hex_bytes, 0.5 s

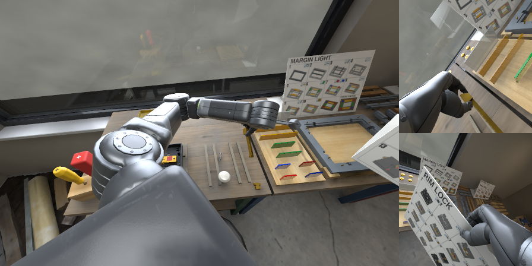R 558 78 40, 0 100 0, 56 0 83, 0, tips 16 43 123, 20 57 125, 4 50 125, -12 49 121, -27 51 109. L 186 467 376, -10 99 3, -25 0 -97, 8, tips 15 -32 124, 15 -63 125, 6 -45 62, -10 -43 56, -22 -42 51. Base. Head 52 49. Camera 561, -4 78 63, 100 6 0

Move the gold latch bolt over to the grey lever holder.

800800800800800800FFF80080080080080080080080080080080080080080080082E81C81C7DF8047B9FFF800800800800800800800800800800800800800800800800800800800800
